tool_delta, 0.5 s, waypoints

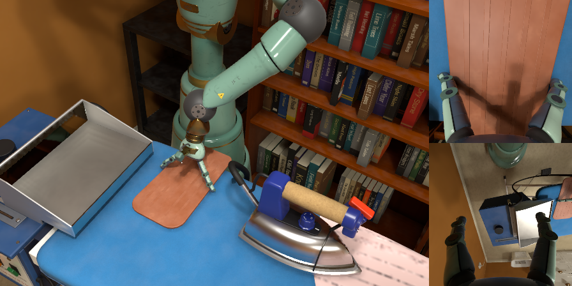R -287 404 920, 0 100 0, 81 0 -59, 83, tips 0 -50 96, 0 49 97. L -55 699 633, -17 94 -30, -86 0 51, 83, tips 0 65 87, 0 -64 89. Camera 700, 0 68 73, 100 -1 0

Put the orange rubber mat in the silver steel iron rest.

R500500500500500500500 L486502496501500497500t500497502i500502501
